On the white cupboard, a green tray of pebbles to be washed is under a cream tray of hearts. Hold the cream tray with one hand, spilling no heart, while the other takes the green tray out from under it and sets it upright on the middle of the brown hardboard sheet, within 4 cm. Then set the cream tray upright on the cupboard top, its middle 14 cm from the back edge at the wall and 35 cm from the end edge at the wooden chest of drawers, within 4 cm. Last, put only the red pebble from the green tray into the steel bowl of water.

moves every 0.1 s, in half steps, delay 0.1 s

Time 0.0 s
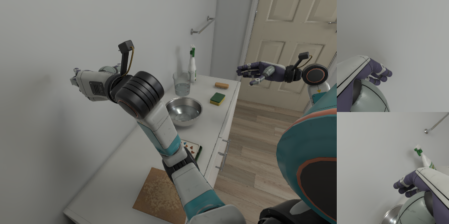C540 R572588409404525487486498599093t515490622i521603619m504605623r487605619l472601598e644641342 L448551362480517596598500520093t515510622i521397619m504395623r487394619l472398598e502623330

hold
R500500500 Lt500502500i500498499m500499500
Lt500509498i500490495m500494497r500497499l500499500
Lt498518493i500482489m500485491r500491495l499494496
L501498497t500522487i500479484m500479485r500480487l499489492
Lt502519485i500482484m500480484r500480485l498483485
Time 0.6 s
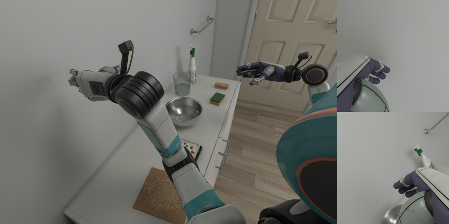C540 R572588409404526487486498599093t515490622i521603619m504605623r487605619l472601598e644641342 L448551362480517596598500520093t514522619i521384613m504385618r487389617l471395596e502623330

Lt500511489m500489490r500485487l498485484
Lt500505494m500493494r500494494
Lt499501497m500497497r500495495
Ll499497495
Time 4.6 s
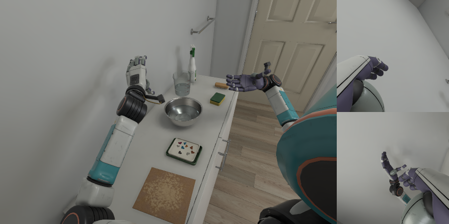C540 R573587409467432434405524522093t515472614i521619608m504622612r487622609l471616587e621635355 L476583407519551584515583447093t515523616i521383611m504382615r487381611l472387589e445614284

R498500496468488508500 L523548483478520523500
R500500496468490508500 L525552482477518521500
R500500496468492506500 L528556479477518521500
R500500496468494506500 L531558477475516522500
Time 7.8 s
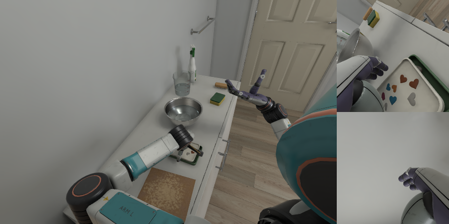C540 R571588408482406531402515489093t515472614i521619608m504622612r487622609l471616587e624659322 L509664380480598508456499410093t515523616i521383611m504382615r487381611l472387589e448605298

L500500500
hold
hold
hold
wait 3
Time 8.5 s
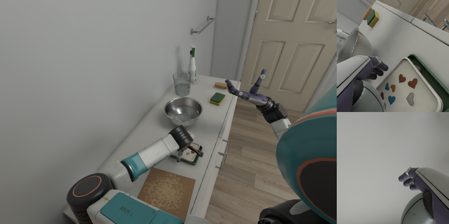C540 R571588408482406531402515489093t515472614i521619608m504622612r487622609l471616587e624659322 L509664380480598508456499410093t515523616i521383611m504382615r487381611l472387589e448606298

Lt500498500i500501501m500502501r500502502l500502502
Lt500495502i500504503m500505503r500505504l500505504
R501498497 L501496497t500495502r500506504
Lt500496502i500505503m500504503r500508504l500505504
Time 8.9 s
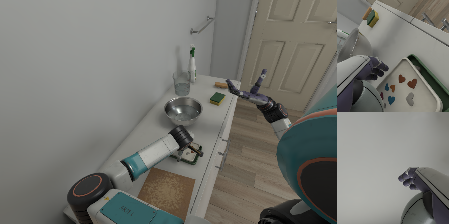C540 R571588408482406531402515489093t515472614i521619608m504622612r487622609l471616587e624659322 L509664380480598509455499410093t515520616i521386612m504385617r487384614l472390592e448606298

Li500505503m500504503r500508504l500505504
Li500505503m500504503l500505504
Lt500498501i500504503m500505503r500504502l500505503
Lt500498502i500504503m500505503r500504501l500505503
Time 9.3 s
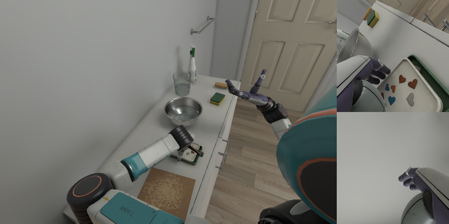C540 R571588408482406531402515489093t515472614i521619608m504622612r487622609l471616587e624659322 L509664380480598508456499410093t515517618i521391616m504390620r488393618l472396597e448606298

Lt500496502i500505503m500505502l500504503
Lt500496502i500506502m500505501r500504501l500502501
Lt500494502i500506502m500505500r500505500
Lt500499500i500501500r500506500l500501501
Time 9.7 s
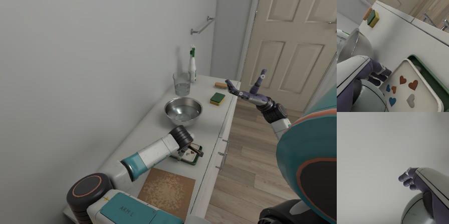C540 R571588408482406531402515489093t515472614i521619608m504622612r487622609l471616587e624659322 L509664380480598508456499410093t515514620i521396619m504396622r488397619l472400599e448606298

Lt500498501m500502501r500503500l500503501
Lt500491502i500503501m500503501
Lt500483503i500507502m500505501
Lt500480503i500509503m500507501r500502501
